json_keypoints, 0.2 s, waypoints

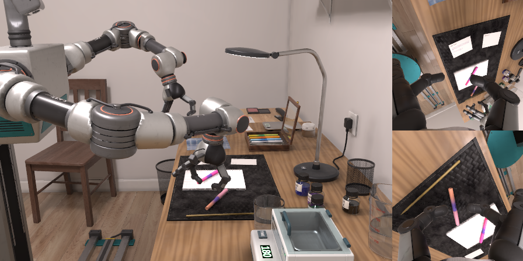R 600 -198 826, -13 10 -99, -79 60 16, 33, tips 0 -26 128, 23 102 129, 0 25 131, -23 102 129. L 546 221 927, 29 -20 -94, 87 -35 35, 45, tips 0 32 129, 23 -103 129, 0 -31 131, -23 -101 131. Base. Camera 515 -1239 1300, 5 96 -28, 100 -6 -3
{"right": {"points": [614.6, -210.1, 944.0, 620.4, -213.8, 821.3, 578.7, -182.2, 829.8], "thumb": [0.0, -26.0, 128.5], "index": [23.0, 102.0, 129.5], "middle": [0.0, 24.7, 130.8], "ring": [-23.0, 102.3, 129.1]}, "left": {"points": [510.6, 245.1, 1039.7, 574.0, 209.9, 938.7, 517.2, 232.4, 916.2], "thumb": [0.0, 31.9, 129.0], "index": [23.0, -102.7, 129.0], "middle": [0.0, -30.8, 130.9], "ring": [-23.0, -100.9, 130.8]}, "base": [0.0, 0.0, 0.000]}

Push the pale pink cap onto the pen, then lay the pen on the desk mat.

{"right": {"points": [571.0, -242.6, 1000.3, 575.8, -246.1, 877.5, 534.5, -214.8, 886.3], "thumb": [0.0, -26.3, 128.6], "index": [23.0, 101.7, 129.5], "middle": [0.0, 24.8, 130.8], "ring": [-23.0, 101.6, 129.9]}, "left": {"points": [510.9, 245.4, 1040.6, 574.8, 210.1, 939.8, 517.0, 233.0, 916.9], "thumb": [0.0, 32.7, 129.6], "index": [23.0, -101.9, 129.8], "middle": [0.0, -30.9, 130.8], "ring": [-23.0, -102.2, 129.5]}, "base": [0.0, -0.2, 0.000]}
